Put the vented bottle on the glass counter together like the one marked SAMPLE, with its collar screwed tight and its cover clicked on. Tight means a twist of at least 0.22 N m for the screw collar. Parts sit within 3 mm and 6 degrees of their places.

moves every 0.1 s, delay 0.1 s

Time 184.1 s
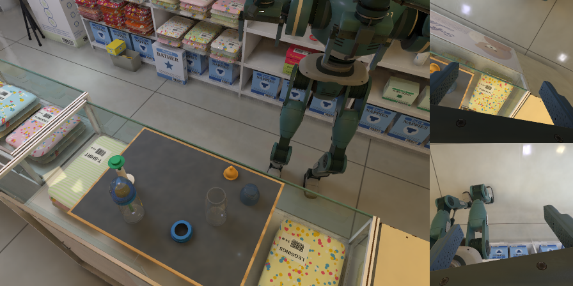C551 R536632466500600500403500526110e501603527 L590616412501600500597500475110e661584419

hold
B502499500
B506495500
B511489499
B517484499
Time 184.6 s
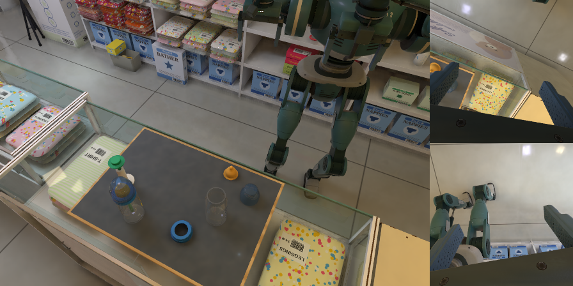C551 R535632465500600500403499526110e500603527 L589616411500600500597500475110e660584418

B523479499
B528475499
B532472499
B535469499
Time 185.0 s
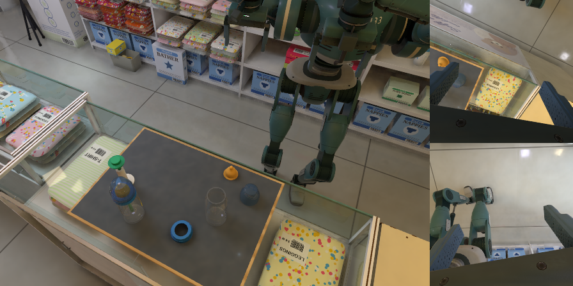C551 R522632458500600500403500526110e489603520 L576616404500600500597500474110e649584411

B538466498
B539465498
B540464498
B540464498
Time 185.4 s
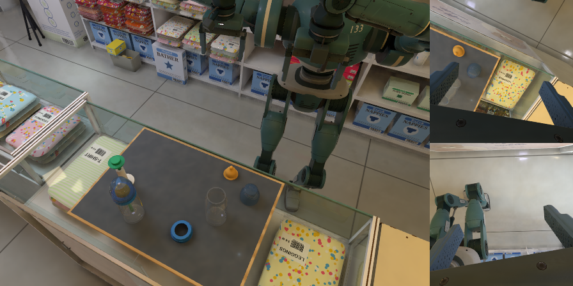C551 R505632448500600500404500526110e471603509 L559616393501600500596500474110e630584399

B539465498
B537466499
B535469499
B531472499
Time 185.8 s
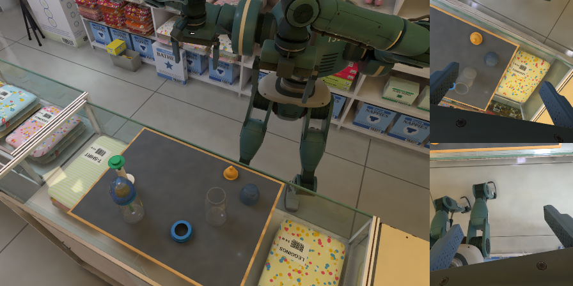C551 R483632434500600501404500527110e451603497 L537616379501600500596500473110e610584387

B527475499
B523479499
B518484499
B512489499
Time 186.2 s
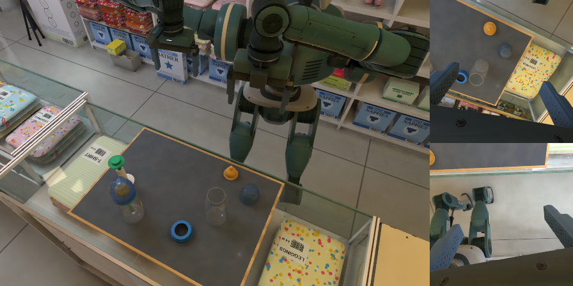C551 R470632426500600501404500527110e437603489 L523616371501600500596499473110e595584378

B506495500
hold
hold
hold
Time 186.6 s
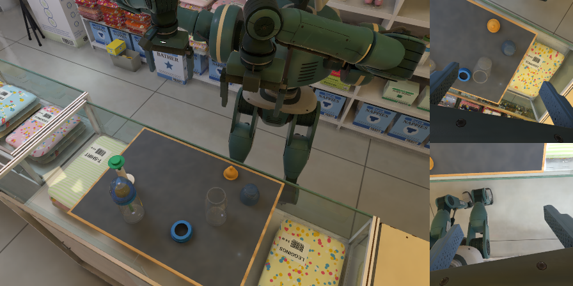C551 R467632425500600501404500527110e433603486 L521616370501600500596500473110e591584375

hold
hold
hold
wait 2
R499500499500501499500
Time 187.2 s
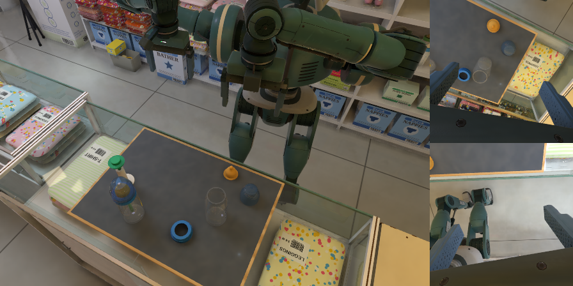C551 R467632425500600500404500527110e433603486 L521616370501600500596500473110e592584375

R497500499
R496501499499501498500e499505503
R495501498498502497500e500505506
R493500497498503496500e499508505
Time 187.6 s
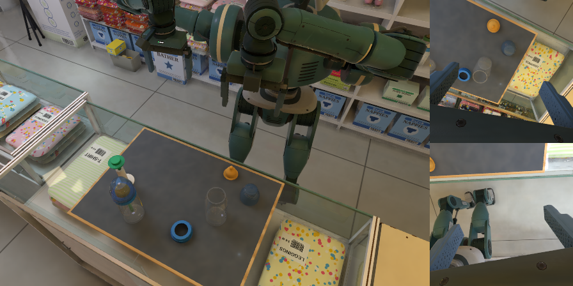C551 R466633424502600499404502529110e433604487 L521616370501600500596500473110e592584375

R492501496498503496500e499509503
R491502496498503495500e499510502
R490502495498503495500e498511503
R489503494498503494500e498512502
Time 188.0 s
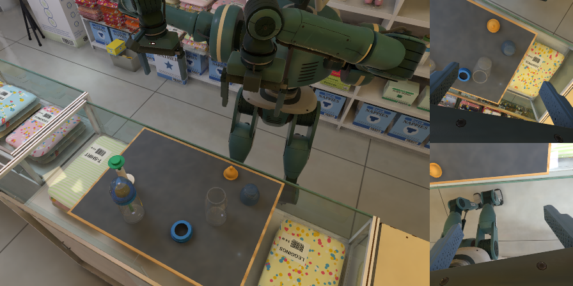C551 R463633423508600497406509533110e432608489 L521616370501600500596500473110e592584375

R489505493498503494500e498513502
R489505492497502494500e498514500
R489506491497502493500e497517498
R490507489498501493500e497516495
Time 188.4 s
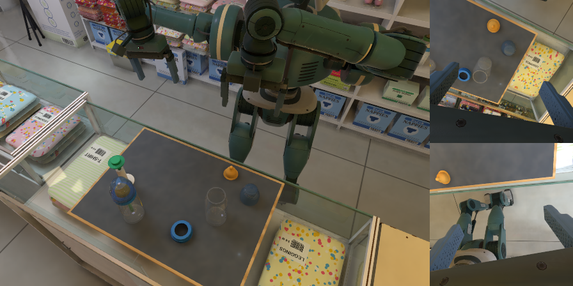C551 R458635419519598492409520536110e432614489 L521616370500600500596500473110e592584375

R490508487498501493500e496514493
R491509486498501493500e497515492
R492509484498500494500e497516490
R493510482498498495500e497513486 Le501498500
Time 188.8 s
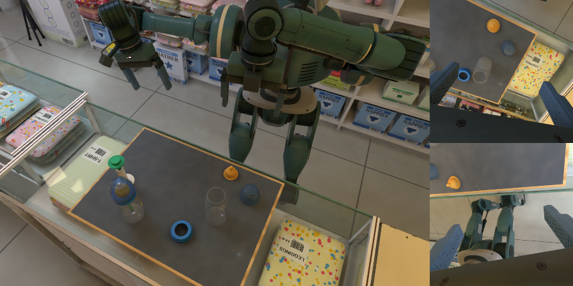C551 R453639414529595488412531537110e430621486 L521616370501600500596500473110e592584375

R495510481499498495500e496511484
R496509478499497496500e497509481 Le500500501
R496510478500497497500e496505479
R497508478500497499500e498502480 Le500500501
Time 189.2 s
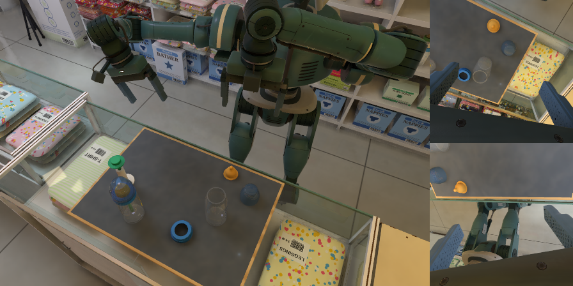C551 R451643405536593488413538533110e429626479 L521616370500600500596500473110e592584375

R498507478500497500500e498500480
R498506479500496501500e499496480 Le500500500
R497506479501496503500e499494479
R496503480501497504500e500491480 Le500499500
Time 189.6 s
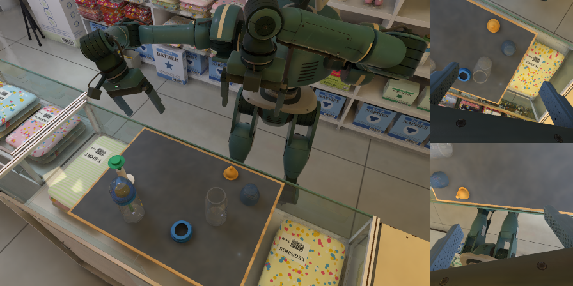C551 R450646395536593491412537528110e428626470 L521616370501600500596500473110e592583376

R496502482502497505500e501488482 Le500499501
R495500483501498506500e502486483 Le499504499
R493498484501498507500e503483484
R491497486501498507500e503482485
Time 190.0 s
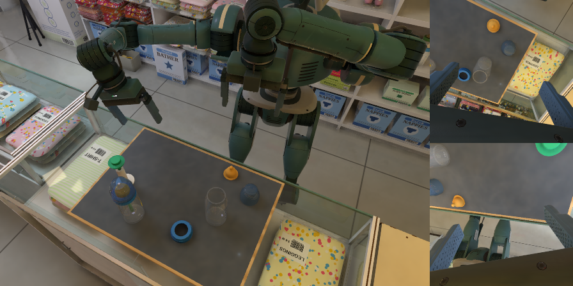C551 R448647388529596495408529525110e428621461 L521616370501600500596500473110e592584375

R490495488501499508500e503483488
R489495490502500508500e504482490
R488494492502501508500e504483492
R487492493501501508500e504484494
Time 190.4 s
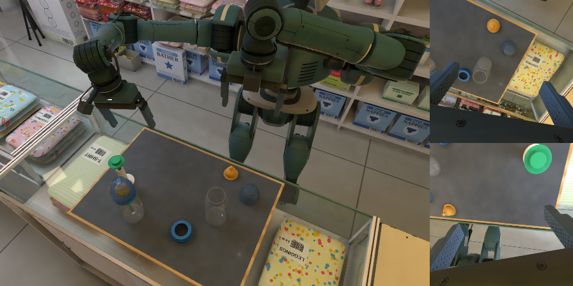C551 R443645383518598498405518525110e430613456 L521616370501600500596500473110e592584375

R487492495500500507500e504483496
R488492497501501507500e504486497
R489491497501501506500e504487497
R490493498500501505500e503489498
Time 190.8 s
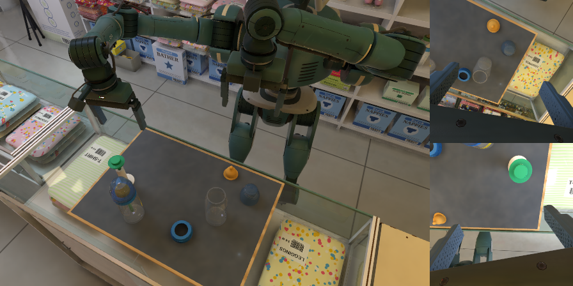C551 R437641381507600500404507526110e432607454 L521616370501600500596500473110e592584375

R491494499500501505500e502492500
R493495500500501504500e502493499
R495496500500501502500e502494500
R497497500500501501500
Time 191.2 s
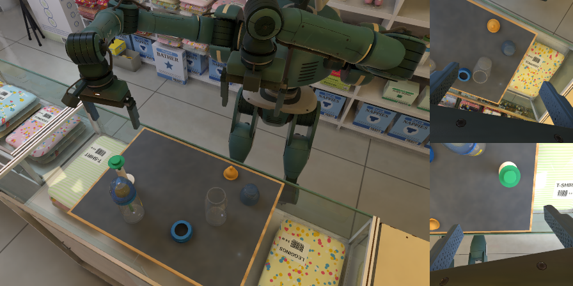C551 R434639380501600500404501527110e433603453 L521616370501600500596500473110e592584375

hold
hold
hold
R499506498500502500487
R497513496501504500474
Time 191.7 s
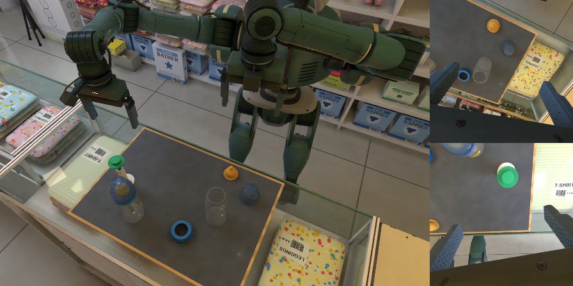C551 R433638380500600500404500528110e433602453 L521616370501600500596500473110e592584375

R495522493501508500500
R494529491500511500473
R493532490500512500500
R493531491500512500465
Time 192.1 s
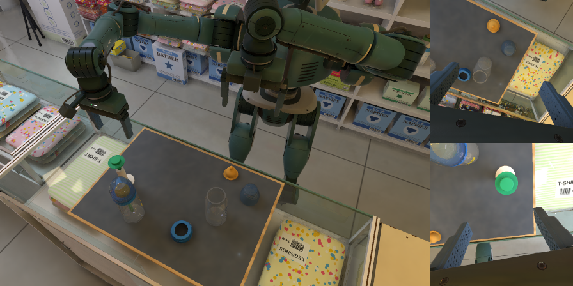C551 R431647377500600501408500538080e433604451 L521616370501600500596500473110e592584375

R495524493500509500500
R496515495500505500500
R498507498499502500500
R500502499499501500500
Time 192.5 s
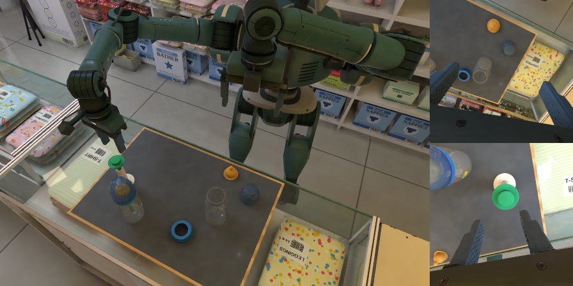C551 R429657375500600501413500550050e432607449 L521616370501600500596500473110e591584375

hold
hold
R498505500
R496511500
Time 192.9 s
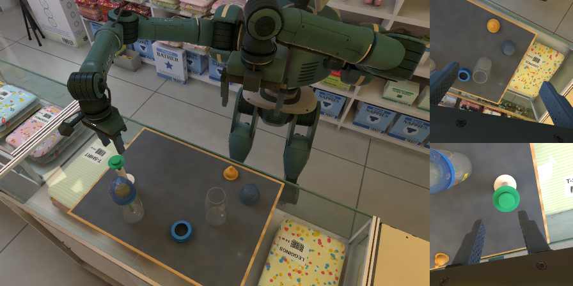C551 R429658374500600500414500551045e432608449 L521616370501600500596500473110e592584375

R493520499
R492525498
R494525499e499505499
R497521500
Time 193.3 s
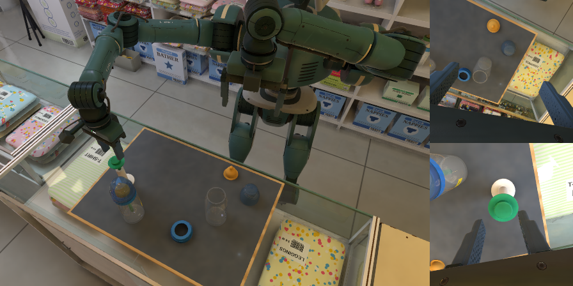C551 R426666374500600500414500551045e432611449 L521616370501600500596500473110e592584375

R499516500
R500511500
R500505500
hold
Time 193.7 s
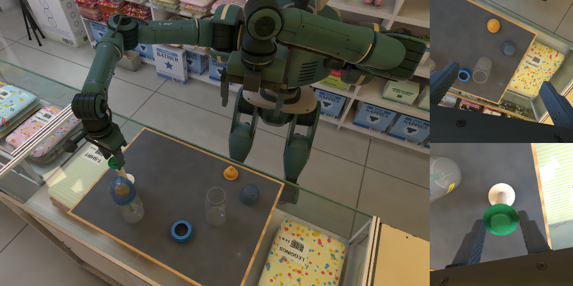C551 R425673374500600500414500551045e432612449 L521616370501600500596500473110e592584375

hold
R500500500500500500477
hold
hold
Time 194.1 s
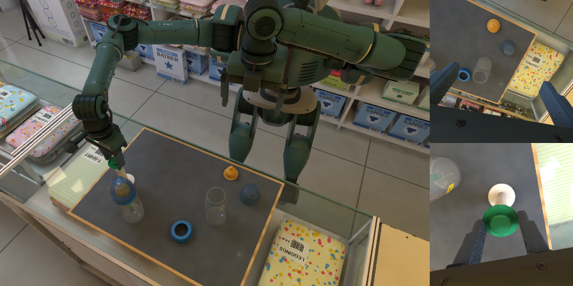C551 R425674374500600500414500551039e432612449 L521616370501600500596500473110e592584375

hold
hold
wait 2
R500500499500500500494
hold
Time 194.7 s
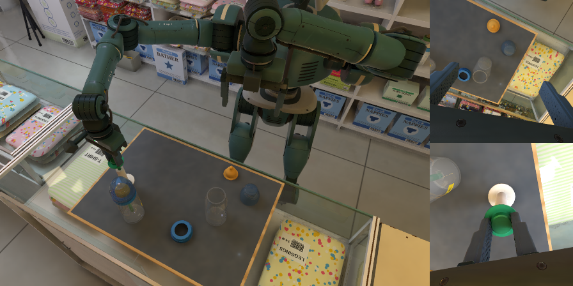C551 R425674374500600500414500551027e432612449 L521616370501600500596500473110e592584375

hold
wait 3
R500492501 L508500500e510495500
R500482501 L518500499e521491499
R501469500 L532499499e534493495
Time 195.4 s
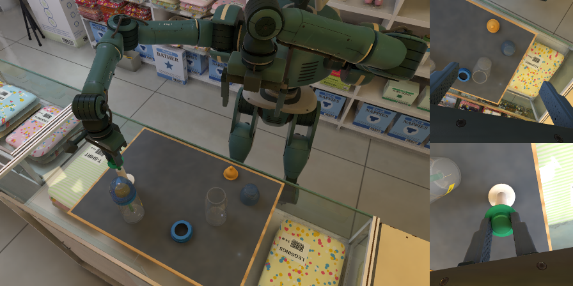C551 R425673374500600500414500551026e432612449 L522616370501600500596500473110e593583375

R501458500 L543500499e544498492
R501451500 L551500498e551500494
R504449499 L553499498500500500500e554495501
R514453495 L551499498e552496505
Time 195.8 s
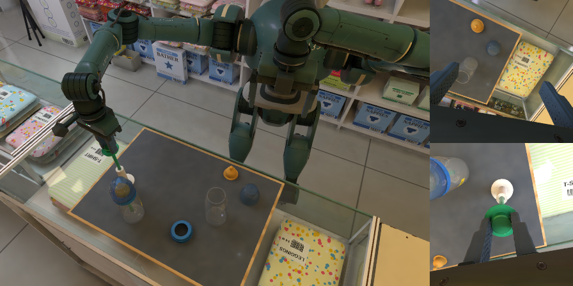C551 R425656374500600500414500551026e433607448 L540616369500600500596500473110e611582373

R526461490 L547500499500500500500e546502504
R538477485 L536501499
R546491482 L523500499
R549498480 L510500499
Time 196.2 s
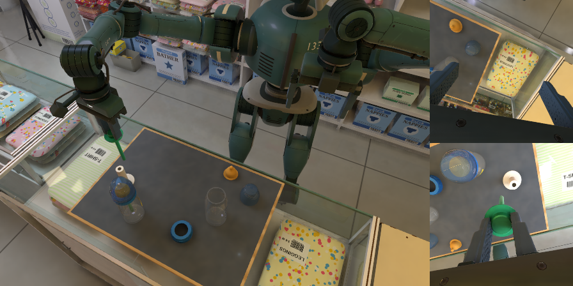C551 R436639369500600500414500551026e437599443 L559616369499600500596501473110e631582374

R549500480e515490477
R549501480e517490476
R549500480500500500500e519491475
R549500481
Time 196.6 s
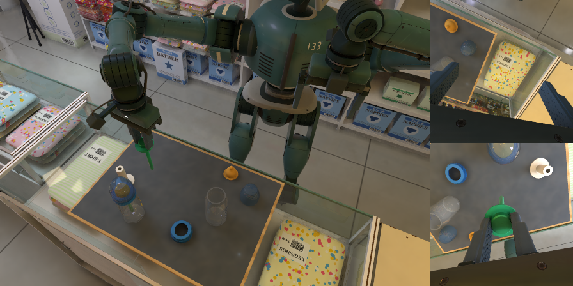C551 R455638362500600500414500551026e443595433 L562616368500600500596500473110e634583374

R550500481
R549500480500500499500
R549500480
R547501482
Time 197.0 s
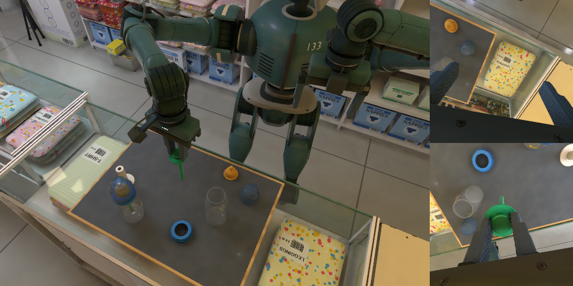C551 R477638353499600500414499551026e453593421 L562616368500600500596500473110e633583374

R542500483e529495478
R531500487
R520500492
R509500497
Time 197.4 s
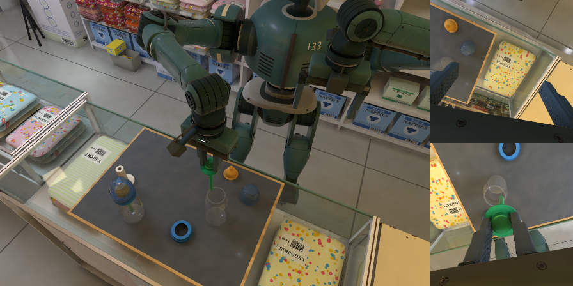C551 R497638344500600500414500551026e465591411 L562616368500600500596500473110e633582374

R502500499
hold
hold
R499507499
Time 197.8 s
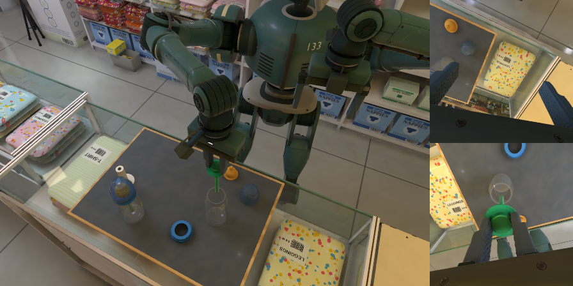C551 R500638343500600500414500551026e466592410 L562616368500600500596500473110e633583374

R499516499
R499527499
R499535499
R499540499
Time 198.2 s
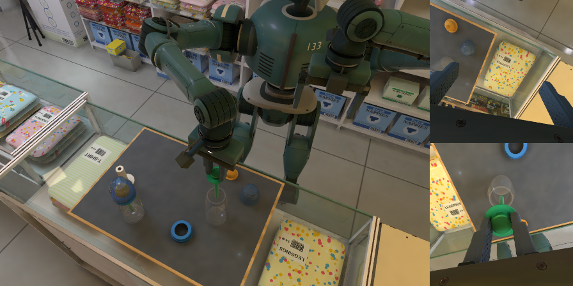C551 R500645343500600500414500551026e465594410 L562616368500600500596500473110e634583374

R500540499
R500534499500500500500e498511497
R500525500
R501516500
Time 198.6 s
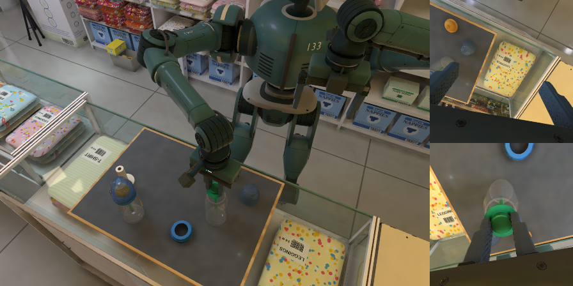C551 R499663342500600500414500551026e463601408 L562616368500600500596500473110e634583374

R500512500
R500509500
R500508500
R500505500
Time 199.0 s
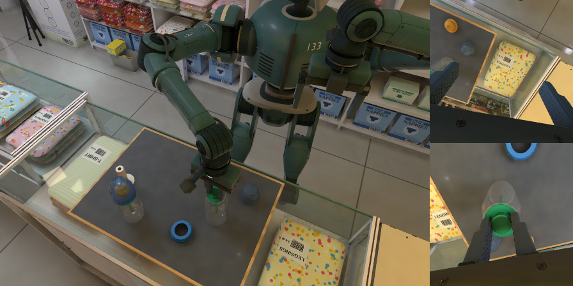C551 R499668343500600500414500551026e463604408 L562616368500600500596500473110e633583374

hold
hold
R500501500500500500515
hold
hold
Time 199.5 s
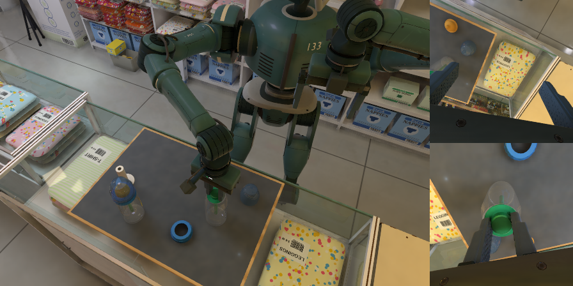C551 R499669343500600500414500551031e463604407 L562616368500600500596500473110e633583374

hold
hold
hold
R500496500500500500513
R500488500
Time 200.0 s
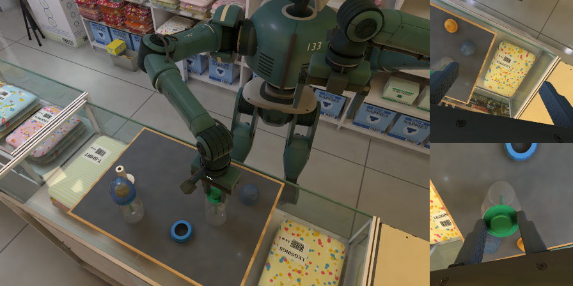C551 R499669343500600500414500551041e462604407 L562616368500600500596500473110e633583374

R502484507
R507487521
R510499532
R512517539
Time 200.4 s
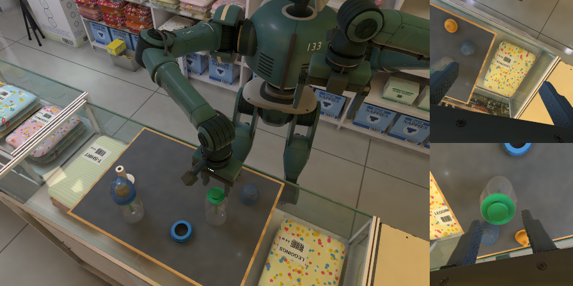C551 R501664347500600500414500551054e461601410 L562616368500600500596500473110e633583374

R513528543
R513531544e487504510
R513530542e491502508
R513528540
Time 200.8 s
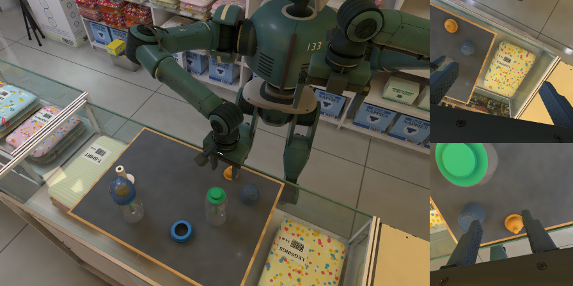C551 R507674365500600500414500551054e454602416 L562616368500600500596500473110e634583374

R510523534
R507516524
R504510513
R502504505
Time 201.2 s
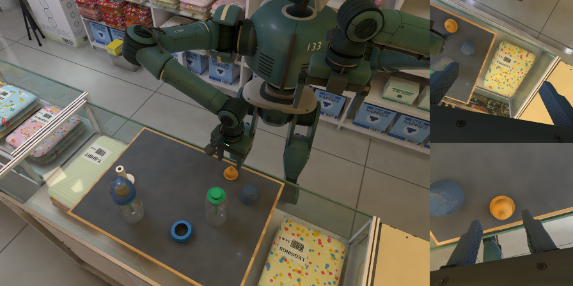C551 R511684380500600500414500551054e451604417 L562616368500600500596500473110e633583374

hold
hold
hold
R500505500
R501512500
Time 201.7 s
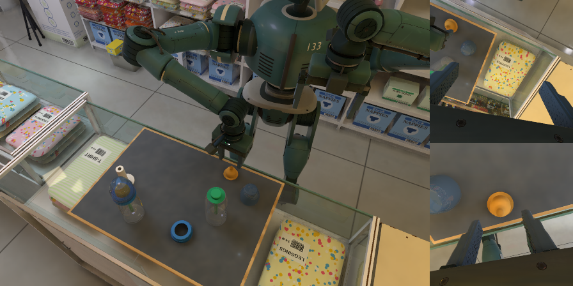C551 R512685381500600500414500551054e451604417 L562616368500600500596500473110e633583374

R501521500
R501526500500501501500
R501525500
R501521500500500500500
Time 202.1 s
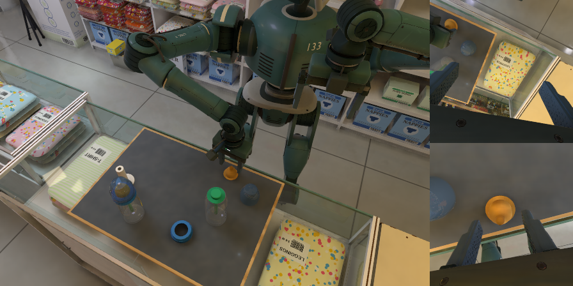C551 R512692381500600500414500551054e452608415 L562616368500600500596500473110e633583374

R500516500
R500511500
R500505500
hold
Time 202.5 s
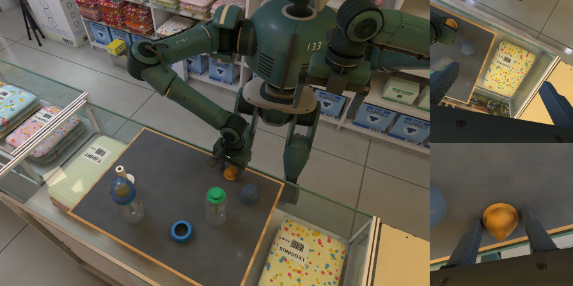C551 R512700381500600501414500551054e453613413 L562616368500600500596500473110e633583374

hold
R500500500500500500478
hold
hold
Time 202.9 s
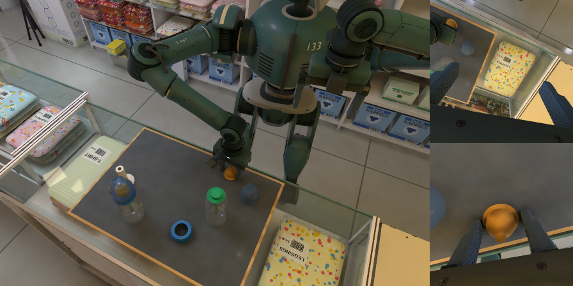C551 R512701381500600500414500551048e453613413 L562616368500600500596500473110e633583374

hold
hold
R500500500500500500495
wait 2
R500492500e499492502
R500482500e499487504
